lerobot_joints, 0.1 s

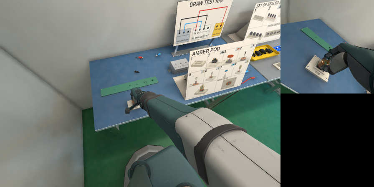R joints -87 12 126 4 9, 63 493 54, -10 3 -99, 18 98 1, 13, tips 16 32 124, 25 60 125, 6 61 125. Torso joints 490. Base. Head 64 60. Camera -31 232 625, 22 44 -87, 90 -44 0
{"j1.pos": -87.3, "j2.pos": 12.1, "j3.pos": 126.0, "j4.pos": 3.8, "j5.pos": 9.5, "grip.pos": 14, "thumb_x.pos": 15.8, "thumb_y.pos": 31.9, "thumb_z.pos": 124.1, "index_x.pos": 25.4, "index_y.pos": 59.7, "index_z.pos": 125.2, "middle_x.pos": 5.8, "middle_y.pos": 60.6, "middle_z.pos": 124.5, "t1.pos": 490.2, "forward.pos": 0.0, "left.pos": 0.0, "turn_left.pos": 0.0, "pan.pos": 63.9, "tilt.pos": 60.4}

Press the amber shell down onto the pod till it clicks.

{"j1.pos": -87.4, "j2.pos": 11.7, "j3.pos": 126.0, "j4.pos": 4.2, "j5.pos": 9.5, "grip.pos": 0, "thumb_x.pos": 20.5, "thumb_y.pos": 65.9, "thumb_z.pos": 108.4, "index_x.pos": 20.9, "index_y.pos": 41.5, "index_z.pos": 117.5, "middle_x.pos": 5.4, "middle_y.pos": 45.4, "middle_z.pos": 117.0, "t1.pos": 490.4, "forward.pos": -0.1, "left.pos": 0.0, "turn_left.pos": 0.0, "pan.pos": 63.8, "tilt.pos": 60.4}
